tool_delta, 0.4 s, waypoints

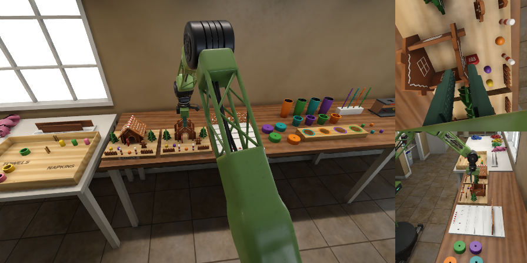R -77 634 913, 0 100 0, 10 0 -99, 22. Base. Camera 757, 0 60 80, 100 0 0

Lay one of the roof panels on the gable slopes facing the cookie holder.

R575468475500500499500 B500500500
